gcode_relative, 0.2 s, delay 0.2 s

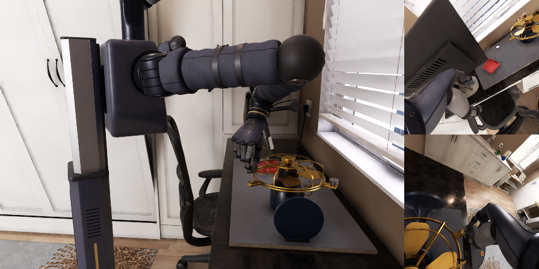R 333 -286 173, 0 0 -100, -88 -47 -1, 10, tips 16 29 124, 15 64 125, 7 45 65, -10 42 58, -22 41 53. L 422 239 360, -1 1 -100, -87 50 1, 56, tips 15 -11 124, 23 -83 125, 7 -82 125, -10 -40 66, -21 -39 60. Base. Camera -117 -932 454, 41 89 -23, 91 -42 -2

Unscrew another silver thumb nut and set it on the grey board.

T1 G91 G1 X4.2 Y13.6 Z2.6 A-0.1 B0.1 C-2.2 S0.0
T2 G91 G1 X0.0 Y0.0 Z0.0 A0.0 B0.0 C0.0 S56.4
